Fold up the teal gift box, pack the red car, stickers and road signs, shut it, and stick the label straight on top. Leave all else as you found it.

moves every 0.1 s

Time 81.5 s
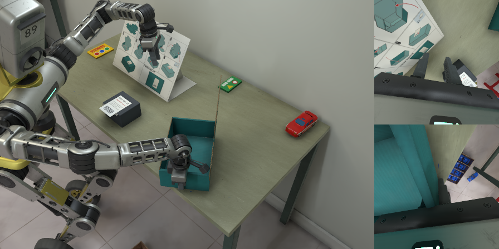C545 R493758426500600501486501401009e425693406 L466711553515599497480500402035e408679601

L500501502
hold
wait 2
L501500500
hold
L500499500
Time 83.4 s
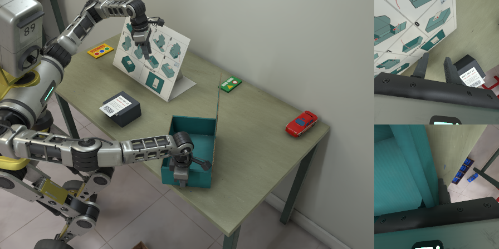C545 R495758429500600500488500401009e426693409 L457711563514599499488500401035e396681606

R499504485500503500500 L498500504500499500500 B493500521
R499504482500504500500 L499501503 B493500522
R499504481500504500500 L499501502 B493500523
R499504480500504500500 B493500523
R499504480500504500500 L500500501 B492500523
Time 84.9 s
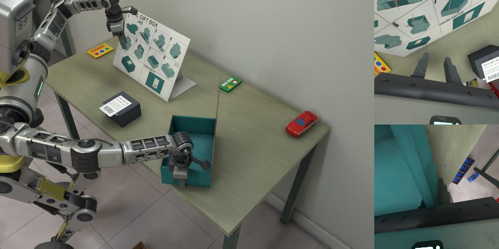C545 R495758429500600501487501401009e427692407 L428711584515599502509501400035e360680613

R497504490500502500500 L505500496500502501500
R497504492 L505500496
R497504492500501500500 L504500496500501500500
R497504495500501500500 L503500497
R498504497
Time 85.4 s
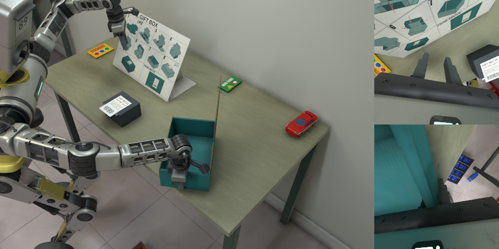C545 R494758426500600501486501401009e426692404 L430711583514599502507501400035e361679613

L501500499
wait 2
R500500500
R500500499
R499500499 B500500501
L499500501 B501500503
R498500499 L498500502 B501500504
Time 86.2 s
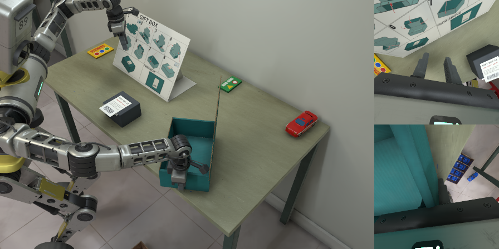C545 R494758426500600501486501401009e426692404 L429711583514599502508501400035e361679613

R498500498 L498500502500499500500 B502500505
R497500497500501500500 L498500502 B502500506
R496500495 L498500502 B502500508
R495500494500501500500 L498500502 B502500509
R494500492500501500500 L498500502500499500500 B503500510
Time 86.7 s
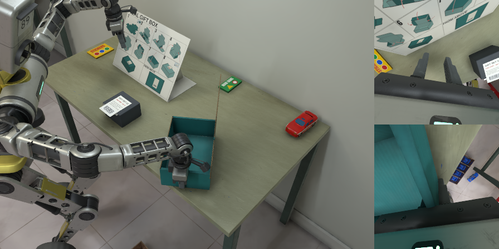C545 R494758428500600501487501401009e428691403 L427711586514599502511501401035e357680614

R494500491500502500500 B504500511
R493500489500502500500 L498500501 B504500512
R492500488500502500500 L498500502 B504500514
R491500487500503500500 L497500502500499500500 B504500515
R491500486500503500500 B504500516
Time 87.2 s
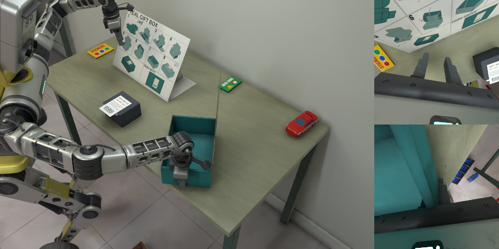C545 R495758430500600501488501401009e430690400 L423711591514599503517501402035e352680615

R490500484500503500500 L498500501 B504500516
R489500482500503500500 B505500517
R488500481500503500500 L499500502 B506500518
R488501481500503500500 L499500502 B506500519
R487500481500503500500 L498500501500499500500 B506500520
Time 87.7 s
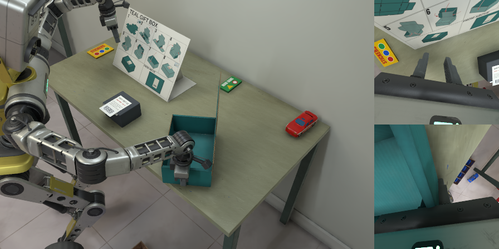C545 R495758431500600500489500401009e433690396 L418711598514599504524501403035e346681616

R487500480500504500500e487496481 L498500501 B506501521
R487500478500504500500e487496481 L498500501 B506501522
R486500477500504500500 B506500522
R485501476500504500500 L499500500 B506500523
R485501475500505500500 B507500523
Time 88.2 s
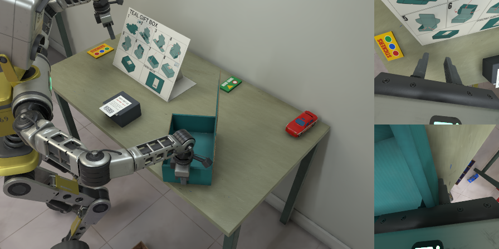C545 R496758432500600501490500401009e436689393 L411711604513599505533501406035e337681617

R485500475500505500500 L499501501 B507500524
R485500474500505500500 L499501500500499500500 B507500524
R484500473500504500500 L499500500 B507500524
R484501473500505500500 B507500525
R484501473500505500500 L499500501 B507500525
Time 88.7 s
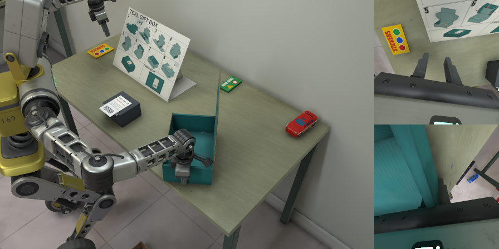C545 R496758432500600500490500401009e438690391 L404711611513599507541501409035e329682617

R484500473500505500500 B507500525
R484500473500505500500 B507500525
R484500472500505500500 B508500526
R483501472500505500500 B508501526
R483501472500505500500 B507501525
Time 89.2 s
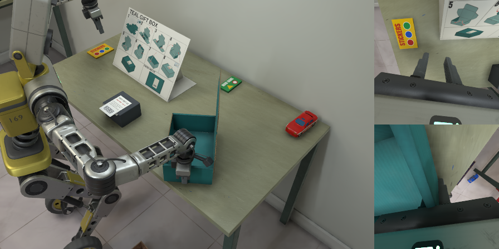C545 R496758433500600500490500400009e439693389 L394711617512599508550501414035e320682616

R483501472500505500500 B507500525
R484501471501505500500 B507500525
R485501472500505500500 B507500525
R484501472500505500500 L501500500 B507500524
R484501473500505500500e474510486 B507500523
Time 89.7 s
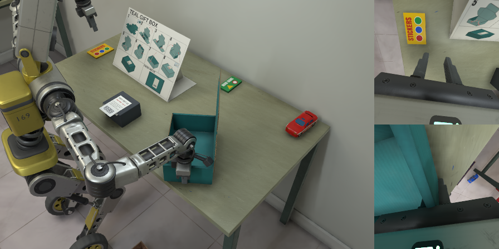C545 R497758433500600501490501400009e439697390 L385711623511599509558501419035e312682614

R484501473500505500500e474512486 B507500523
R485501474500505500500e474511487 L501500500 B506500523
R485501475501505500500 B506500523
R485501475501504500500 B506500522
R486501475500504500500 L501500500500501500500 B506500521
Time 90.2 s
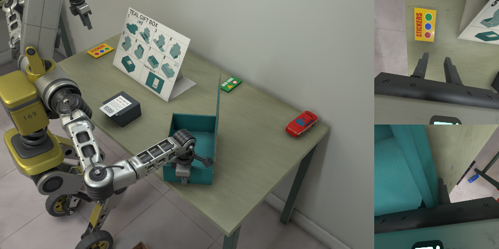C545 R496758432500600501490501401009e437702391 L377711626511599510565501424035e305682612

R486501476500504500500 L502500500 B506500520
R486501476500505500500e477508492 L503500499 B506500519
R487501477500504500500e478508493 B506500518
R488501479500504500500e480506494 L502500500 B505501517
R488501480500504500500e480504494 B505501517
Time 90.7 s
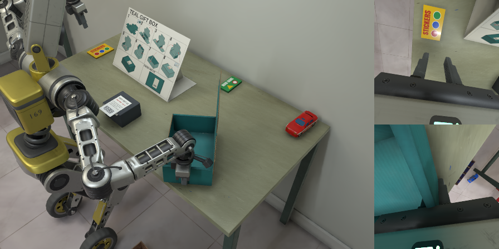C545 R496758431500600500489500401009e434705394 L371711629510599511569501428035e299681610

R489501481501504500500e481505495 L501500500 B504500516
R490501482501503500500 L502500499500501500500 B504500515
R491501482500503500500 L503500499 B504500513
R491501483500503500500 L503500500 B504500512
R491501485500503500500 L503500500 B503500511
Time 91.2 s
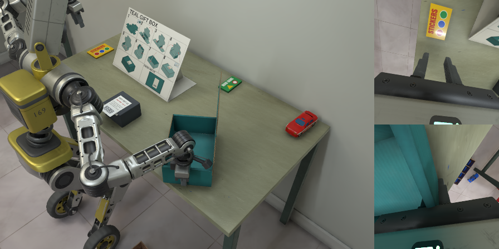C545 R496758430500600501488501401009e432707397 L367711631510599511573501431035e296681608

R492501486 L502499499500501500500 B503500510
R493501488500502500500 L502499500 B502500509
R494501489500502500500e490506499 L503500500 B502500508
R495501490500502500500e491505499 L503500500 B502500507
R495501492501502500500 L503500500 B502500505
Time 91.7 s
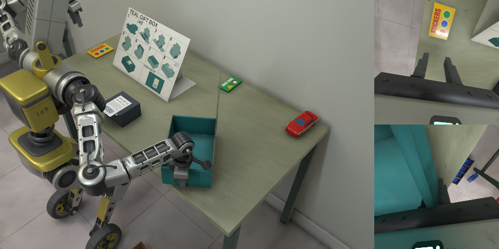C545 R495758429500600500488500401009e430708399 L365711632509599511574501433035e294680607

R496501493 L503500500500501500500 B501500504
R497501494500501500500 L503500500
R498501495500501500500 L503500500 B500500501
R498501497 L503500500
R499501498
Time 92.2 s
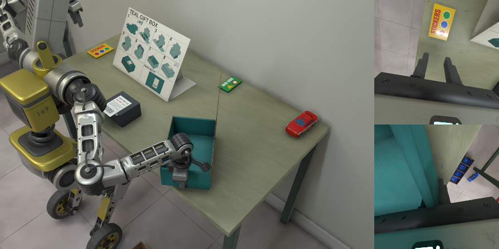C545 R494758428500600500487500401009e428708399 L365711632509599511574501433035e294679607

L501499500500501500500
R499501499 L501500500
hold
hold
hold
R500500500500500500500 L500501500
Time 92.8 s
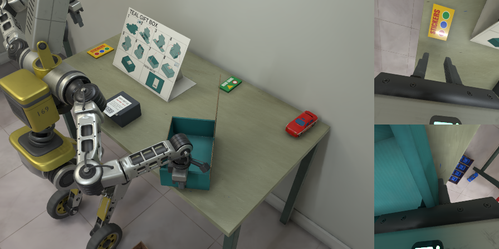C545 R494758427500600500487500401009e428708399 L366711632509599511573501432035e295679608

R500499500e500503500 L500504500e500504500
Re501507500 L500508500e500509500
Re501511500 L500512500e500513500
Re502513500 L500515500e500515500
Re503515500 L500517500e500517500
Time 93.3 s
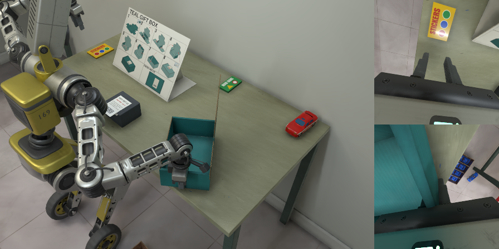C545 R494758427500600500487500401009e428712399 L366716632509599511573501432035e295684608

Re503516500 L500519500e500519500
Re503516500 L500519500e500519500
Re504515500 L500518500e500519500
Re504514500 L500516500e500517500
R500500500e503512500 L500514500e500514500
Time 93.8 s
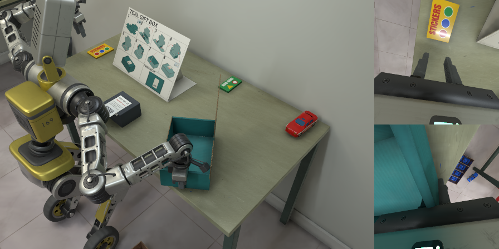C545 R494758427500600500487500401009e430720399 L366725632509599511574501432035e295694608

Re502509500 L500510500e500510500
R500501500 L500506500e500506500
hold
hold
R500499500
R501498499e500491499
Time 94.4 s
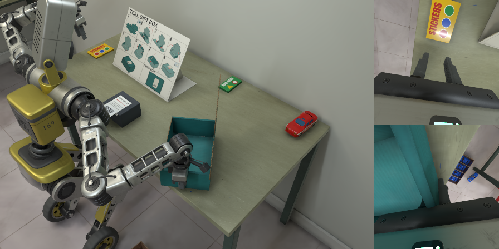C545 R494758427500600500487500401009e430722399 L366729632509599511573501432035e295697608

R504499493500503500500e498486498
R507499487500506500500e498484498
R509500481501509500500e497484498
R511500477501510499500
R514499474500511499500
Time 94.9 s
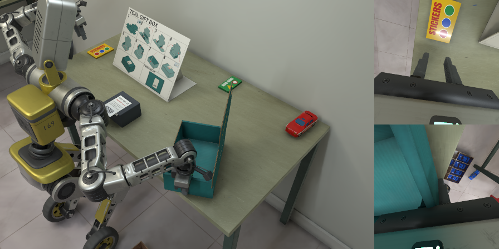C545 R498758419500600501475500403009e430715398 L366729632509599511574501432035e295697608

R515499473500512500500
R515500473500512500500
R515500474500512499500
R515500476500512499500
R514500478500511499500
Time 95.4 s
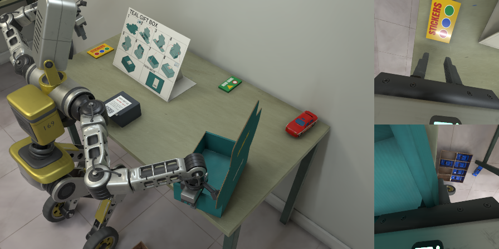C545 R506758405500600501454500411009e435713399 L366729632509599511573501432035e295697608

R512500482500509500500
R509500486500507500500
R505499493
R502500497
hold
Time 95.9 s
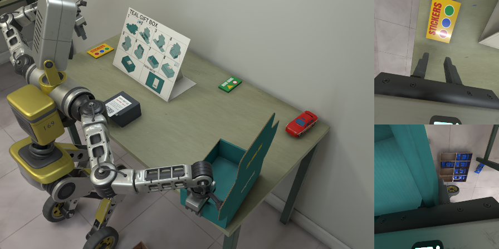C545 R510758399500600501445500416009e438712400 L366729632509599511573501432035e295697608

hold
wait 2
R499499499
R499498499
hold
hold
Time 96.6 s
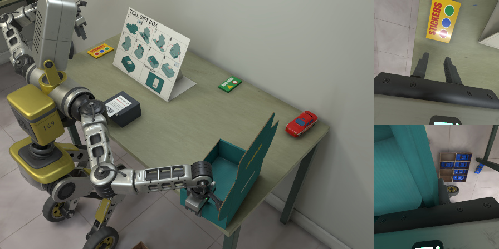C545 R510757399500600500445500416009e438712400 L366729632509599511574501432035e295697608

hold
R500500500500500499540
R500500500500500499540
R500500499500500500540
R500500500500500500540
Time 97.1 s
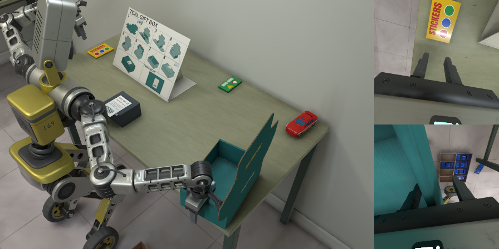C545 R510757399500600500445500416066e438712400 L366729632509599511573501432035e295697608

R500500500500500500540
R500500500500500500520
R500500500
hold
R500487500
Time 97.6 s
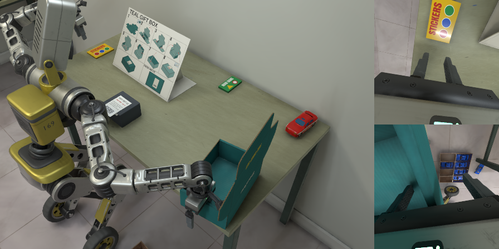C545 R509757399500600500445500416109e438712400 L366729632509599511574501432035e295697608

R499460499e504480502
R500438500e503462504
R501431503500500499500e504450508
R508439515498498496500e502450511
R518456534493495491500e502468510
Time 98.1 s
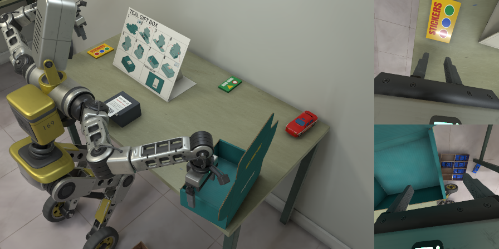C545 R512727403504600498447500415109e440693403 L366729632509599511574501432035e295697608

R527474550490493486500e506485507
R531490558488492483500e510495506
R532498561488491482500
R533500563488491481500
R533500562488491481500
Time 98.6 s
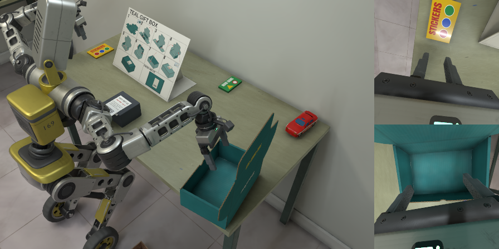C545 R528722434537591479460495409109e447689408 L366729632509599511574501432035e295697608

R532500562488491482500
R532501562488490482500
R532501561488490482500e548534528
R531500558489491483500e551556535
R528500551490493484500
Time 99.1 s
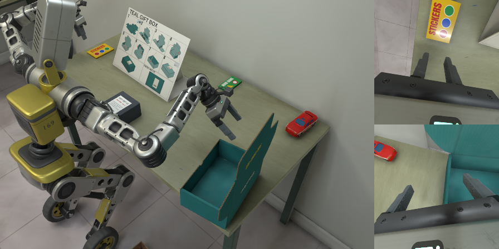C545 R543722463564571471472486405109e470704421 L366729632509599511573501432035e295697608

R525501546490494486500e535563547
R527500548489492485500
R533499554486490483500
R544501547480486483500
R556502532473482485500
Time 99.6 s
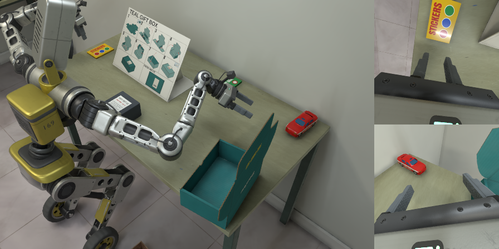C545 R561723489586542470482470406109e484728446 L366729632509599511574501432035e295697607

R564504515468479488500
R569506503464478491500
R568505496464478492500
R565505494466479492500
R552504494472483493500
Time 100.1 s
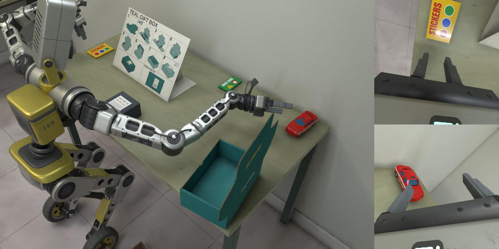C545 R598725493599511492504419442109e486728453 L366729632509599511573501432035e295697607

R528503496484491497500
R508501497495497499500
R501500497
hold
R506504498
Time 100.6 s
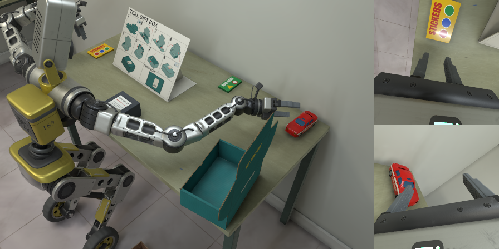C545 R603726492600508497506414449109e487728456 L366729632509599511574501432035e295697607

R517514497
R525523497
R519522498
R508516500
R502511499
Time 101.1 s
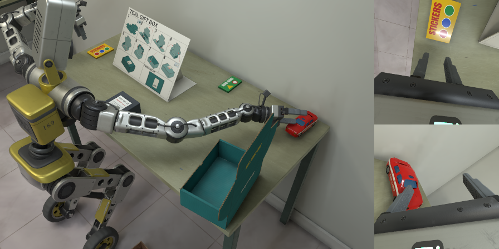C545 R611735491600508497506414449109e488729468 L366729632509599511573501432035e295697608

R501509499
R500505500
R500505500499500501500
hold
hold
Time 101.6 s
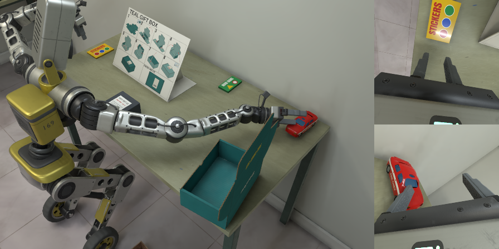C545 R611736491600508497505414449108e488729469 L366729632509599511573500432035e295697608

R493505502498501503500
R486506504498501506500
R483506504499501508500
R483507503499500509500
R483507503500500510500
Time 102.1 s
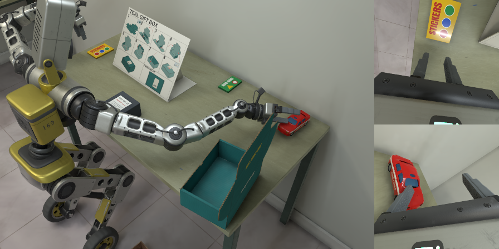C545 R603736493598517496513414450108e487730460 L366729632509599511574500432035e295697608

R485507503501500510500
R490507503
hold
R499506501499499502500
hold
